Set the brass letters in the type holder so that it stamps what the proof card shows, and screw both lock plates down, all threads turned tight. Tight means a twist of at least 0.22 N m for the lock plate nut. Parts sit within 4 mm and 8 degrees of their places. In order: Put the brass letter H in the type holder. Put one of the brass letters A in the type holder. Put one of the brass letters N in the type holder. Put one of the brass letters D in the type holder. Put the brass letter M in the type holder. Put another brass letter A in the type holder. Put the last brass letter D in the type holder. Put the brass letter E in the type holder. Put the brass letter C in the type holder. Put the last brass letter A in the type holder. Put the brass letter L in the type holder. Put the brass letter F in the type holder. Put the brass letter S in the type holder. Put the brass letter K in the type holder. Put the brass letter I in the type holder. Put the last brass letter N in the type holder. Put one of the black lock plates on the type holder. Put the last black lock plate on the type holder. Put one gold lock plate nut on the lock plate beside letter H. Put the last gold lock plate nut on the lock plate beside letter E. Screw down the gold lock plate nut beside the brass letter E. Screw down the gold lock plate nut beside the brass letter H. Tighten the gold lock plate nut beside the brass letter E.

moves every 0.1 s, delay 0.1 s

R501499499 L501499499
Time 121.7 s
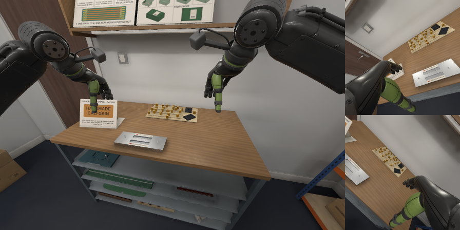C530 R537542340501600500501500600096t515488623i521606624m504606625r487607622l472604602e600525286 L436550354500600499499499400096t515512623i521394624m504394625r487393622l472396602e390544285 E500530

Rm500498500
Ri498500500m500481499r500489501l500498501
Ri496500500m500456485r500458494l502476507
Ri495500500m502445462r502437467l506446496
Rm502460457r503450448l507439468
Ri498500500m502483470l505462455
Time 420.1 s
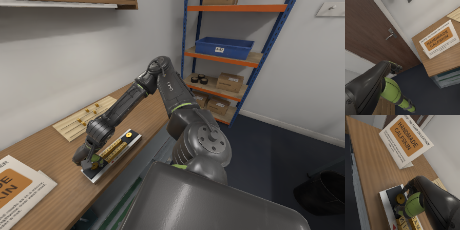C542 R419626305501600501401501489022t515521625i515573625m507543574r490540566l479539559e493546357 L393551176501600500593499464096t515512623i521394624m504394625r487393622l472396602e436552112 E430542

R501499501500501501500
R501499501500502501500t500506500i500495500
R501499500500503500500t500505500i500495500
R500499500500504500500t500505500
R500500500500508500500t500502499i500498499
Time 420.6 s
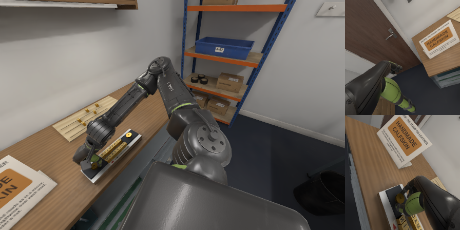C542 R419625305501600501400501492013t515527625i515568625m507543574r490540566l479539559e493546357 L393551176501600500593499464096t515512623i521394624m504394625r487393622l472396602e436552112 E430542

R501500500500513500500t501508497i501494498m500500499r500500499l500500499
R501499500500522500500t502513496i502488497m500500497r500500497l501500497
R501499500500532500500t502515496i502487497
R500499500500541500500m500500497r500500497l501501497
R500499499500547500500m500500497r500500497l501500497e458504480
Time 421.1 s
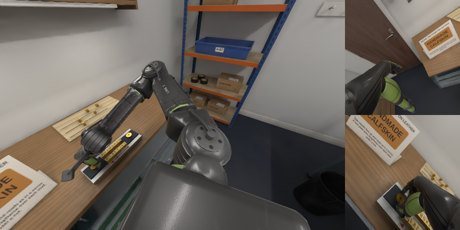C542 R419626305501600500406501533011t514529624i516566625m507543571r490540563l479539557e488549355 L393551176501600500593499464096t515512623i521394624m504394625r487393622l472396602e436552112 E430542

R500499499501549500500t503514496m500500497l500500498
R500499500501549500500m500500497r500500497l500500498
R500499500500549500500e464510474
R500499500500549499500t504514496m500500497r500501497l500501498
R501499500500549499500e471497473
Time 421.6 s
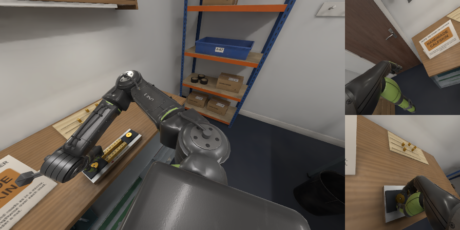C542 R419625305500600500469500595012t513528624i516566625m507544567r490540559l479540553e467554344 L393551176501600500593499464096t515512623i521394624m504394625r487393622l472396602e436552112 E430542

R501499500500548499500t505514496m500500497l500501498e474480472
R500499500501539500500m500501498r500501499e480481476
R500499500500528500500e489490486
R501499501499516500500
Rm500501499r499501499l500501500
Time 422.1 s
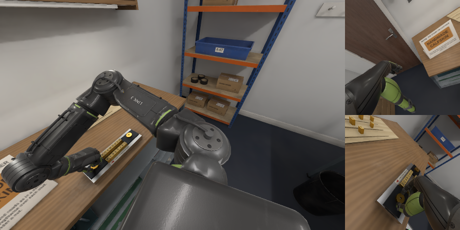C542 R419626305500600501538499593012t515529624i515567625m507544563r490541557l478541551e456549333 L393552176501600500593499464096t515512623i521394624m504394625r487393622l472396602e436552112 E430542

hold
hold
R500498501500496500500t502507499i501494499
R500498501500491500500t499500500i500499500m500499501r501500500l500499500
R501498501500484500500t500498500i500502500e503492502
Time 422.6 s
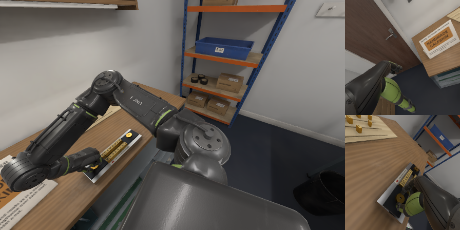C542 R419626305500600500536499593013t515528624i515567625m507545563r490542556l478542551e456549332 L393552176501600500593499464096t515512623i521394624m504394625r487393622l472396602e436552112 E430542

R501498501500476500500t500496500i500504500
R501499501500467500500t500496500i500504500
R501499501500460500500i500502500
R502499501499456500500t500497500i500501500m500500504r499500503l500500502e520487517
R502499501499454500500m500500506r499499504l501499503
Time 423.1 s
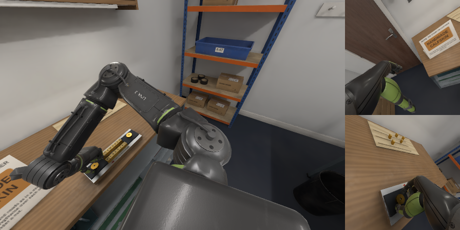C542 R419625306501600501478500598020t515523624i515571625m507544564r491542556l478541551e460545337 L393552176501600500593499464096t515512623i521394624m504394625r487393622l472396602e436552112 E430542

R501499501500453500500i500501500m500499507r500497504l501498504
R501499500500452500500m499500506r500499505l501499505e538503530
R501499500499452501500m499500504r500500504e546512533
R501500501499452501500r500501503l500500503
R501500502500452500500m500500502r500500502
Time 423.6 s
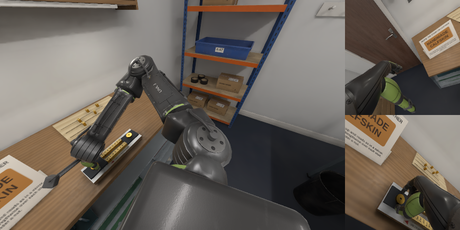C542 R419625305501600500410501543021t515522624i515572625m506544573r490540564l479539558e479544350 L393552176501600500593499464096t515512623i521394624m504394625r487393622l472396602e436552112 E430542

R501499501500454500500r500500502l500500502
R501500501499463501500e525501509
R500500501499473501500e516506506
R500499501499486500500
hold
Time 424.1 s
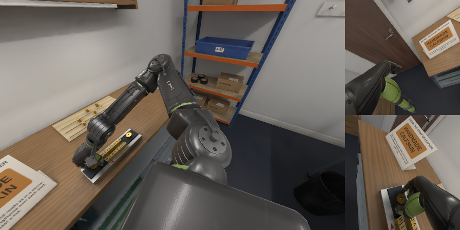C542 R419625305501600501403501476021t515522624i515572625m506544574r490541566l478539560e494544357 L393551176501600500593499464096t515512623i521394624m504394625r487393622l472396602e435552112 E430542

hold
hold
R500500501500501500500t500505500i499495500e501505502
R500500501500502500500e503508503
R501499500500503500500i500495500e501508501
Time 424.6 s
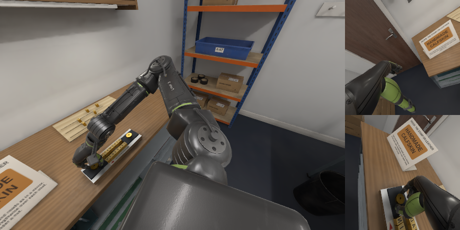C542 R419626305501600501403501476018t515524624i515570626m506544574r490541566l478539560e494546357 L393552176501600500593499464096t515512623i521394624m504394625r487393622l472396602e436552112 E430542

R502500500500505500500t500504500i500494500e503508502
R501499500500508501500t500504500i500496500
R501499500500513500500t500502499i500496499
R501500500500524500500t501507498i501491497m500500498r500500498l501500498
R501500500500535500500t502512497i502486496m500500497r500500497
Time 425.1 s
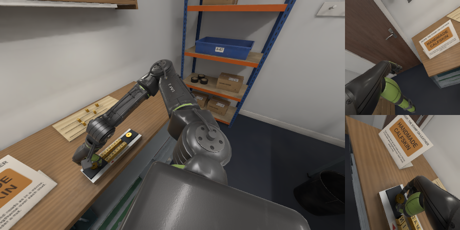C542 R419625306501600501400501494014t514527624i515567626m506544574r490541566l478539560e495549358 L393551176501600500593499464096t515512623i521394624m504394625r487393622l472396602e435552112 E430542

R501499499500544500500t503513497i502487496m500500497l501500497e468506489
R501499498500550500500t504514497m500500497r500500497
R501499498500552500500m500500497r500500497l501500497e453505477
R500499498500552500500m500500497r500500497e452501471
R500499498501552500500i502488497m500500497r500500497l500500498
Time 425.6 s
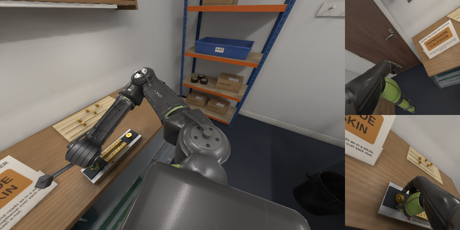C542 R419626306500600499431501573012t513528624i515565625m506544569r490540561l479539556e478554351 L393552176501600500593499464096t515512623i521394624m504394625r487393622l472396602e436552112 E430542

R500499499501553499500t505513497m500500497l500500498e463510471
R499499499500553499500t506513496m500500497r500501497l500500498e468498472
R499499499500550500500e471483470
R499499499501541500500m500500497l500501498e478477474
R499499500500531500500e485483480
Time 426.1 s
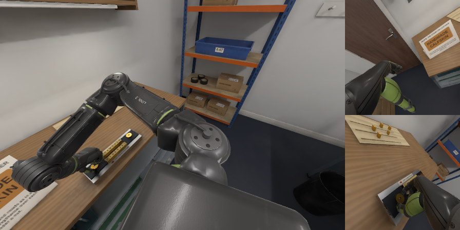C542 R419626305500600500519500598012t513528624i515566625m506544565r490541558l479539553e459552336 L393552176501600500593499464096t515512623i521394624m504394625r487393622l472396602e436552112 E430542

R499499501500517500500t506513497m500501498r499501499l500501499
R499499501
hold
Rt506513497r500501499l500501499
R501499501
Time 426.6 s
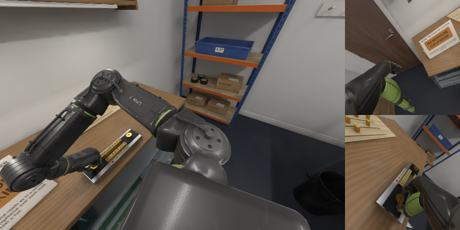C542 R419626305501600501539499592012t513528624i515566625m506545562r490542557l478541551e455548332 L393551176501600500593499464096t515512623i521394624m504394625r487393622l472396602e436552112 E430542

hold
hold
hold
R499499501499496500500t504511497i501490497
R498498502499491501500t501505499i500496499
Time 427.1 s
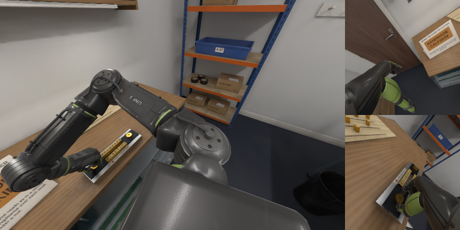C542 R420626305501600501538499592012t515528624i515566625m506545562r490543556l478542551e455548332 L393552176501600500593499464096t515512623i521394624m504394625r487393622l472396602e436552112 E430542

R498498502500482501500t500499500i500501500
R498498502500473501500t500497500i501502500
R499498501500463500500t500496500i501504500
R501498501500455500500t500495500i500505500m500499504r500500503l500499503e517486515
R502499501500450500500m500499506r500499504
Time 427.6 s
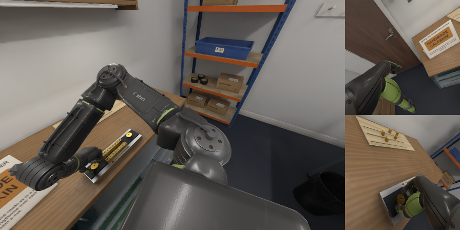C542 R419625306500600500490500599018t515524624i516570625m506545563r490543556l478541551e459545335 L393552176501600500593499464096t515512623i521394624m504394625r487393622l472396602e436552112 E430542

R501499501500448500500t500498500m500500506r500498507l501498506e530488524
R501499501499446500500m500500506l501499503e540498530
R502499500499446500500m500500506r500500504e549513535
R502500501499447500500i500499500r500500502l500500502
R501500502499448501500r500500502l500500503
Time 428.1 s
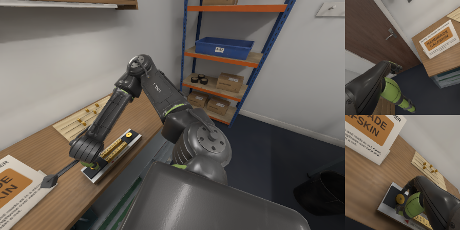C542 R419625305502600500411501545022t515521624i515573625m506544573r490541564l479540556e478543350 L393551176501600500593499464096t515512623i521394624m504394625r487393622l472396602e436552112 E430542

R500499501499457501500l500500502e536508516
R500499501500470501500r500500501l500500502e523511510
R500499501500484501500
Rl501500501
R500500500499500500500
